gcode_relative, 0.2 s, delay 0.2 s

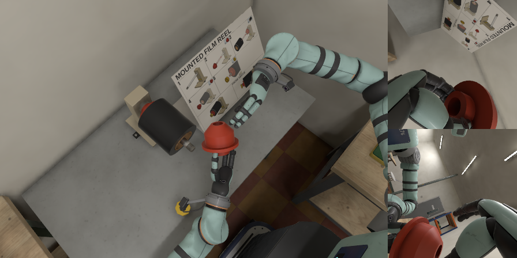R 453 -143 443, 15 79 -60, -38 60 70, 81, tips 13 -13 102, 18 91 103, 3 92 105. L 437 -73 373, 53 -47 71, -2 82 57, 35, tips 14 -15 104, 18 -62 105, 3 -62 106. Base. Camera 307 124 1053, 30 -26 -92, -72 -69 -4

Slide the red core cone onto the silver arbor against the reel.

T1 G91 G1 X0.3 Y-0.2 Z0.2
T2 G91 G1 X-2.4 Y-2.2 Z-36.3 A5.3 B3.1 C6.8 S20.2
